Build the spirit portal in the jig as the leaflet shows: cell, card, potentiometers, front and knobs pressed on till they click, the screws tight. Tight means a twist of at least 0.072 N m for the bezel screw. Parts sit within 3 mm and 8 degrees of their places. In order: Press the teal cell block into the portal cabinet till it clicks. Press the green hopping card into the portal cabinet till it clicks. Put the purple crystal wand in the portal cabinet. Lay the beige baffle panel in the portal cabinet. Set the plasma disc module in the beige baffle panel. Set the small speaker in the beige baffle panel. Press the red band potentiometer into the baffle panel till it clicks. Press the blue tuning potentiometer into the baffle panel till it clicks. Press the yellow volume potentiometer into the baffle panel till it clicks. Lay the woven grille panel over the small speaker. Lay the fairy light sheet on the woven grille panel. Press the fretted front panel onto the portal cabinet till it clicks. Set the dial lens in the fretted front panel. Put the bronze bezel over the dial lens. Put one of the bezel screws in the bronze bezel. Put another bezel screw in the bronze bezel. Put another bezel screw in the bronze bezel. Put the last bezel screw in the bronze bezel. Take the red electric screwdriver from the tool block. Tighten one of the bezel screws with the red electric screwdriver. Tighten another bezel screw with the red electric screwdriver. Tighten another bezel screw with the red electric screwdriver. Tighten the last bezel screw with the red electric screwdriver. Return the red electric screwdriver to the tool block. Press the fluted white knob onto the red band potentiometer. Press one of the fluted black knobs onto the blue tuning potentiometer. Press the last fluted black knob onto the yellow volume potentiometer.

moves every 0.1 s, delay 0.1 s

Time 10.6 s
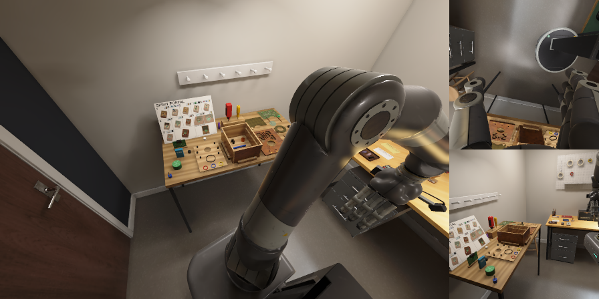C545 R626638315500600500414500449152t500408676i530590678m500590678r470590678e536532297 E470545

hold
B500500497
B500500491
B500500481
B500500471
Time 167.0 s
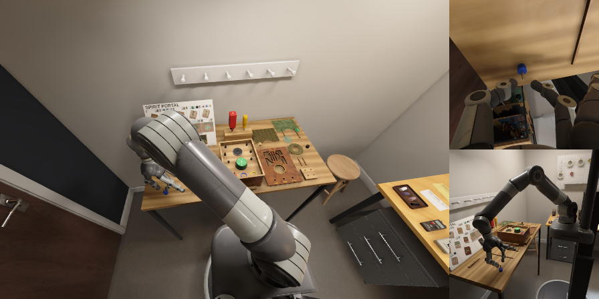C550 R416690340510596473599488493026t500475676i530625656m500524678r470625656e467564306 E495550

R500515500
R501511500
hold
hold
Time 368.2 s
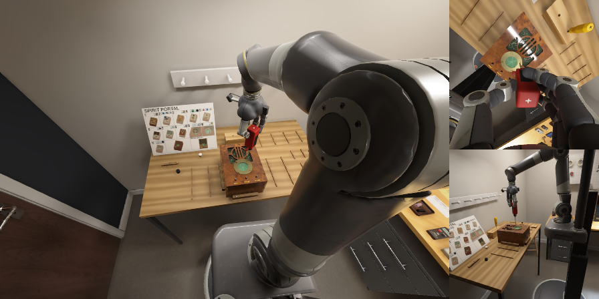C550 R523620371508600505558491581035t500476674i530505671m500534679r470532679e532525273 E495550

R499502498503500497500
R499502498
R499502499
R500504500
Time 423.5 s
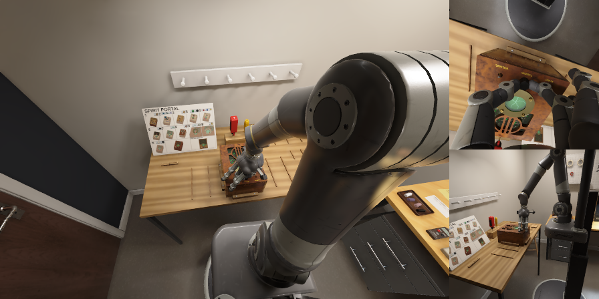C550 R523669345497600501409498459013t500481674i530595676m500518677r470607671e533526279 E495550

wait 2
R500507500
R500503500
R500500501
R500497501
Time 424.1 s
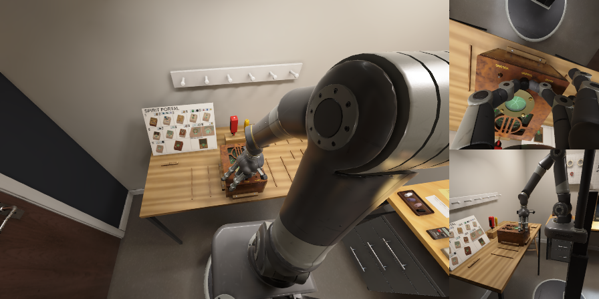C550 R523668344497600501409498459013t500481674i530595676m500518677r470607671e533526278 E495550

hold
R500498500
hold
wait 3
R500498500
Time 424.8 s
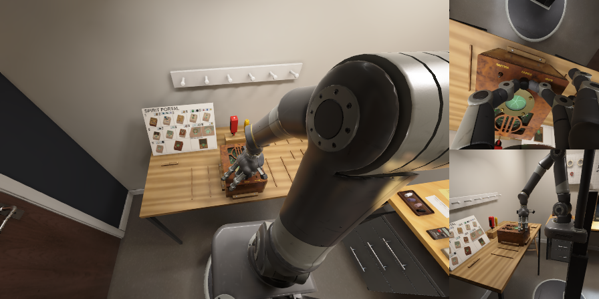C550 R523668344497600501409498459013t500481674i530595676m500517677r470607671e533526278 E495550

hold
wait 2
R500500500t500519492m500469485
Rt500499500m500499500r500501500
R500495500t500499500m500501500
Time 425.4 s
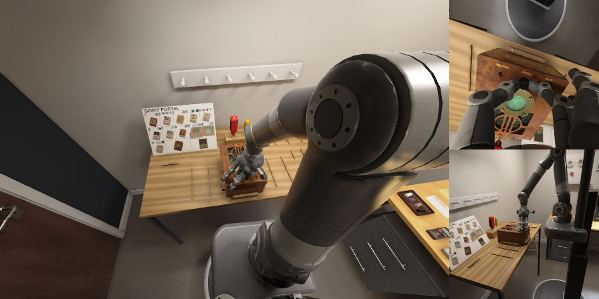C550 R523668344497600501409498459014t500480675i530595676m500518678r470607671e533526278 E495550

R500488500t500498500m500502500
R500484499t500498499m500502499
R500484499t500498500i500505498m500504500r500503498
R500490500t500497500i500515492r500510493
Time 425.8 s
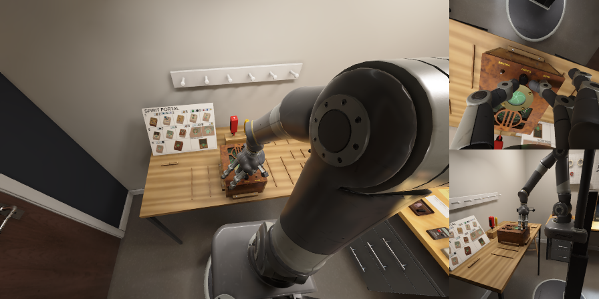C550 R523663344497600501409498459018t500478675i530595676m500520678r470607670e532525274 E495550

Rt500498501i500517491r500513490
Rt500497501i500516490m500502500r500511491
Ri500514490r500509493
Ri500512491r500506495
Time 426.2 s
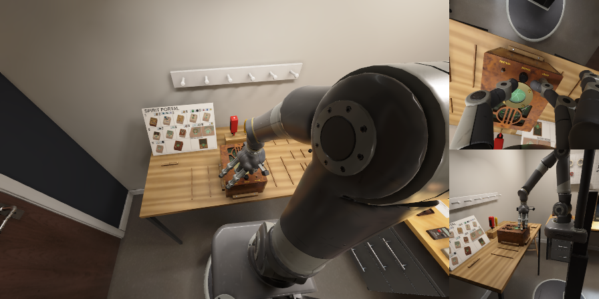C550 R523661344497600501409498459024t500476675i530613666m500523678r470619661e532525271 E495550

hold
Ri500506496
Rr500501499
hold
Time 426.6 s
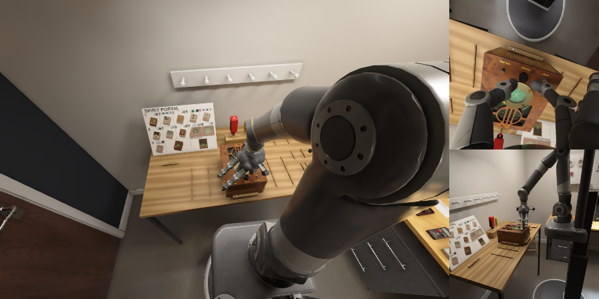C550 R523661344497600501409498459025t500475675i530624657m500524678r470624658e532525271 E495550

hold
R508501505500503501500t500495500i500501499m500505500
R517502510500507501500
R524503514501510500500
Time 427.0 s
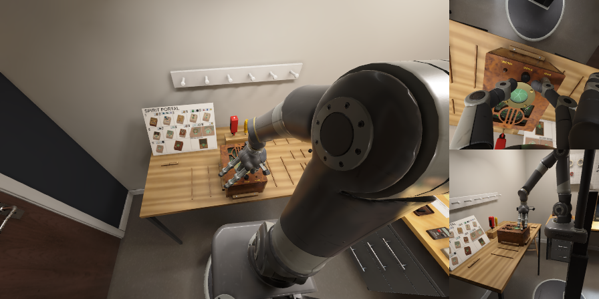C550 R525661346496600501407497462029t500473676i530623658m500526678r470625657e533525272 E495550

R528504516501512500500i500502498
R532504518501514501500
R536505521501516501500
R541506524501518500500
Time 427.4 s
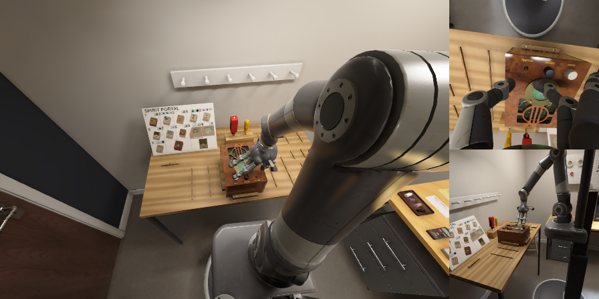C550 R538663353496600503402496481035t500470676i530623659m500528678r470625657e536526279 E495550

R545507526501520500500
R548508528502521500500
R548509528502522500500
R549509528502522499500
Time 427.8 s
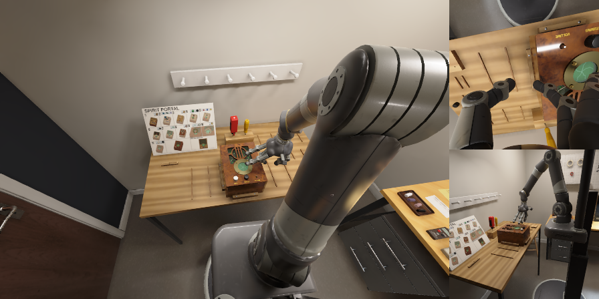C550 R558667365496600506401495512035t500470676i530623659m500529678r470625657e542529290 E495550

R550510530502522499500
R550511531502523499500
R550512530502523499500
R550512530502523498500
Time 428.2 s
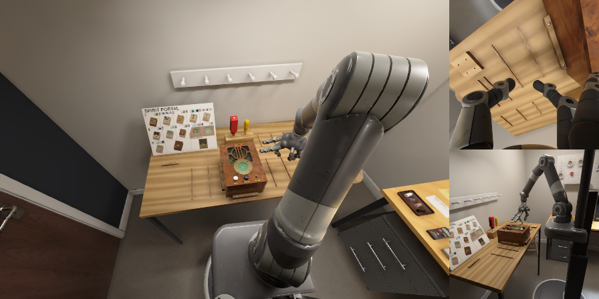C550 R580671379499600508411495545035t500470676i530623659m500529678r470625657e550535304 E495550

R549513530502523498500
R548513531502523498500
R549514531502523498500
R549514531501522498500
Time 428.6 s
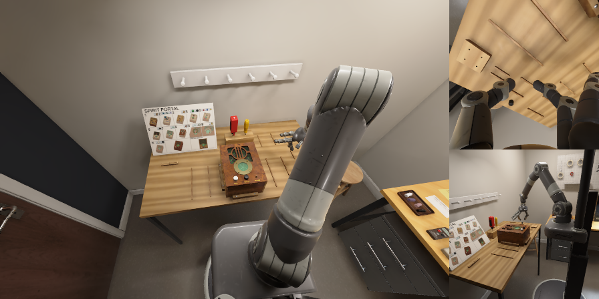C550 R602677392504600509432496573035t500470676i530623659m500529678r470625657e558545318 E495550

R548515531501522498500
R546515530502522498500
R543515528502520498500
R537515524501517498500
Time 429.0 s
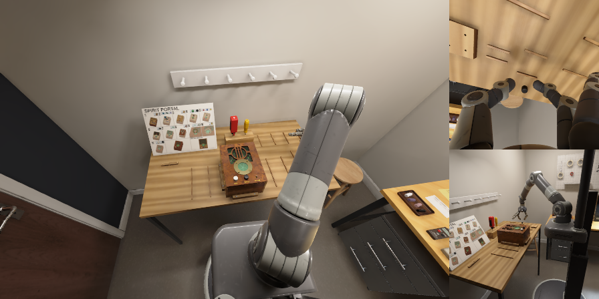C550 R623684405509599507461497592035t500470676i530623659m500529678r470625657e565561332 E495550

R531515521501515498500
R524515517501512499500
R518515513501508499500
R510514508501504499500
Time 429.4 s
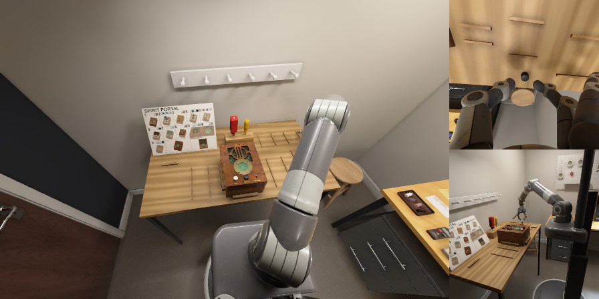C550 R636691413511599505481497598035t500470676i530623659m500529678r470625657e571577340 E495550

R504512503501502499500
R501506501
hold
hold
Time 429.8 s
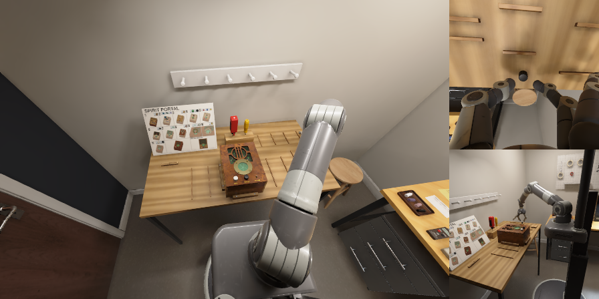C550 R638695415512599506484496599035t500470676i530623659m500529678r470625657e573583343 E495550

hold
hold
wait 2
R500505500
R500510499
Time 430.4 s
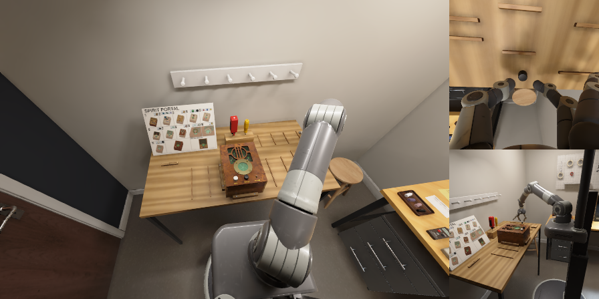C550 R638695415512599506484496599035t500470676i530623659m500529678r470625657e573583343 E495550

R500512499
R500511500
R499510500
R499509500
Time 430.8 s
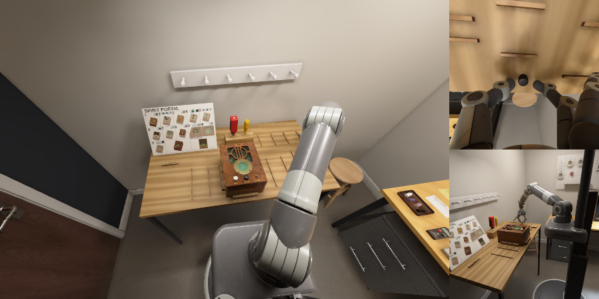C550 R638700414512599506484496599035t500470676i530623659m500529678r470625657e574585343 E495550

R500505500
hold
hold
Rt500499501
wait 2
R500501500t500507500i500502498m500492500
Rt500512500m500489500
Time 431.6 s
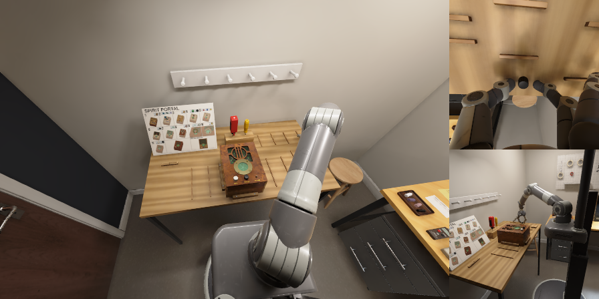C550 R638702415512599506484496599035t500470676i530623659m500528678r470625657e574586344 E495550

Rt500512500m500489500
Rt500504499m500495499
Rt500515494i500499500m500477490r500495504
Rt500528486i500497503m500458475r500493506
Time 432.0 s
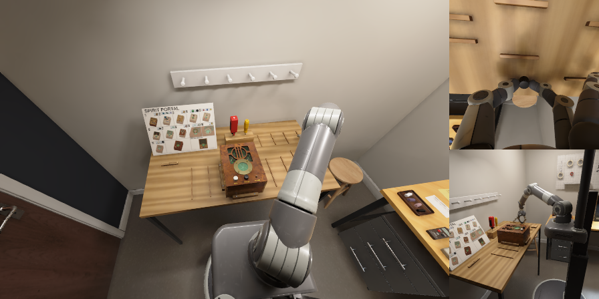C550 R638702414513599506484497599017t500478676i530622660m500519678r470625657e574586344 E495550

Rt500538479i500494505m500447463r500493506
Rt500537479i500494505r500492506
Ri500493505r500492506
Ri500493505r500492506
